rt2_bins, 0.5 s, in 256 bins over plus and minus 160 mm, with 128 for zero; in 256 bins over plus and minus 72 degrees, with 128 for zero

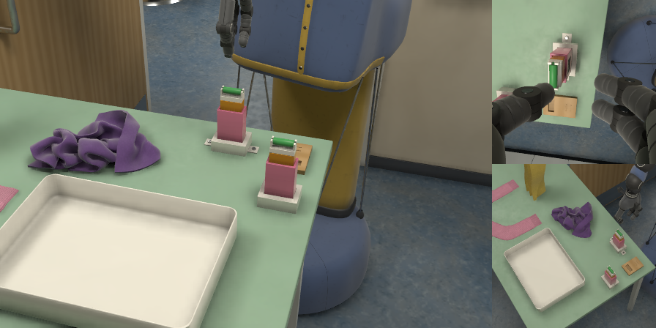R 468 13 239, 8 5 -100, -96 -26 -9, 41, tips 0 -32 177, 15 31 178, -15 31 178. Camera 1507 602 803, -71 -38 -60, -48 88 2

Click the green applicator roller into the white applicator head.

0 125 127 132 128 128 128 173 128 128 128 128 128 128 128 128 128
